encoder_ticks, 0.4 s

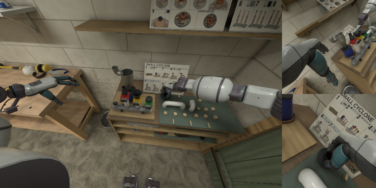R joints 84 45 -103 94 47 -37 49, 730 -163 77, 0 0 -100, 92 39 0, 38, tips 21 30 153, 30 88 155, 6 88 154. L joints -13 41 46 126 87 -69 -29, 445 482 335, 36 -20 -91, -79 45 -41, 119, tips 21 14 152, 30 -130 154, 6 -130 154. Torso joints 557. Base. Camera 121 8 754, 65 7 -76, 11 -99 0
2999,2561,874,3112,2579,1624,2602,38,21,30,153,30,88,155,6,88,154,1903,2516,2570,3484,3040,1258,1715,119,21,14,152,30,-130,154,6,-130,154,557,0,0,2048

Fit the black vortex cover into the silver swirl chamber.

3069,2571,876,3174,2635,1563,2596,23,24,57,145,30,68,149,6,78,151,1902,2516,2569,3482,3039,1258,1714,119,21,14,152,30,-130,154,6,-130,154,558,0,0,2048
